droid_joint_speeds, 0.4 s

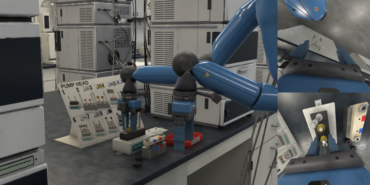R joints -15 29 60 0 -90 -57, 589 -76 94, 0 0 -100, -95 30 0, 32. L joints 21 -23 138 0 -115 -21, 264 287 182, 0 0 -100, 0 100 0, 94. Torso joints 791. Base. Camera 16 1274 506, 36 -92 -18, -93 -37 0

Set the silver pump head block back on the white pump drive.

[-0.02, -0.08, 0.38, 0.00, -0.31, 0.02, 0.66, 0.00, 0.00, 0.00, 0.00, 0.00, 0.00, 0.00, 0.000, 0.000, 0.000, 0.000]
